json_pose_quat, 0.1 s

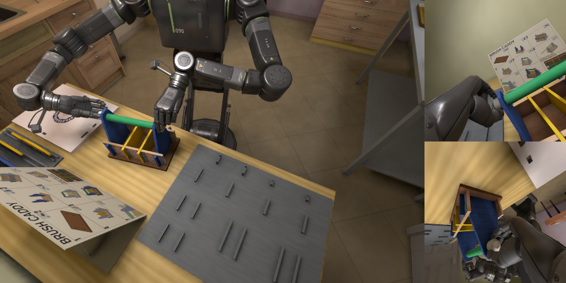R 463 -246 177, 8 100 1, -61 6 -79, 21, tips 15 28 124, 21 64 126, 4 64 125, -12 59 121, -28 61 110. L 477 -8 185, 41 -17 -90, -91 6 -42, 14, tips 15 -25 124, 15 -64 125, 7 -45 63, -10 -43 56, -22 -42 51. Base. Camera 868 255 720, -56 -12 -82, -19 98 -1
{"right": {"position": [0.463, -0.246, 0.177], "rotation": [0.682, -0.657, 0.252, 0.201], "gripper": 0.021, "thumb": [0.015, 0.028, 0.124], "index": [0.021, 0.064, 0.126], "middle": [0.004, 0.064, 0.125], "ring": [-0.012, 0.059, 0.121], "little": [-0.028, 0.061, 0.110]}, "left": {"position": [0.477, -0.008, 0.185], "rotation": [0.095, -0.653, 0.722, -0.205], "gripper": 0.014, "thumb": [0.015, -0.025, 0.124], "index": [0.015, -0.064, 0.125], "middle": [0.007, -0.045, 0.063], "ring": [-0.010, -0.043, 0.056], "little": [-0.022, -0.042, 0.051]}, "base": [0.000, 0.000, 0.000]}

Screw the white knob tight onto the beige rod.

{"right": {"position": [0.463, -0.246, 0.175], "rotation": [0.668, -0.638, 0.291, 0.248], "gripper": 0.006, "thumb": [0.019, 0.055, 0.114], "index": [0.020, 0.047, 0.120], "middle": [0.004, 0.058, 0.123]}, "left": {"rotation": [0.095, -0.653, 0.723, -0.205], "gripper": 0.000, "thumb": [0.016, -0.045, 0.119], "index": [0.018, -0.043, 0.118]}}
